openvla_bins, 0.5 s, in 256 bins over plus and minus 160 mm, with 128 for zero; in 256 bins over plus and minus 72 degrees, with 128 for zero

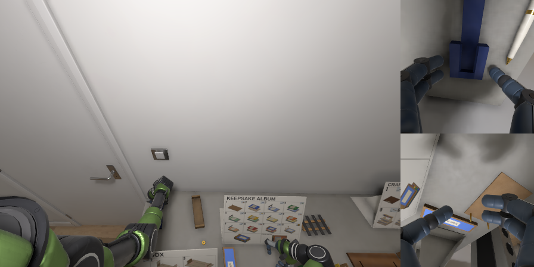R 344 592 737, -24 77 59, 57 60 -56, 36, tips 0 -27 130, 12 26 130, -12 26 131. L -267 445 1013, 0 72 70, -100 7 -7, 65, tips 0 41 146, 12 -41 147, -12 -42 147. Base. Camera 1043, 0 -74 -67

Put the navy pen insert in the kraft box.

128 128 128 128 128 128 73 128 128 128 128 128 128 128 128 128 128 131 131 128 128 128 129 128 129 128 128 129 128 128 129 128 128 128 128
